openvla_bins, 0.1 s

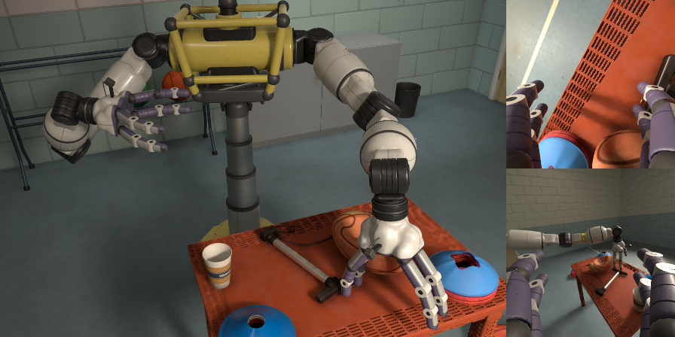R -242 -150 1311, 99 11 -13, -17 57 -80, 202, tips 29 -117 235, 29 116 235, -29 116 235, -29 -116 235. L 357 335 1129, 11 95 31, -72 -13 68, 202, tips 29 117 235, 29 -117 235, -29 -117 235, -29 117 235. Camera 1639, -4 -87 -50

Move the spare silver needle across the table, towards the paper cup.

128 128 128 128 128 128 255 128 128 128 128 128 128 128 128 128 128 128 128 128 129 129 128 128 128 255 128 128 128 128 128 128 128 128 128 128 128 128
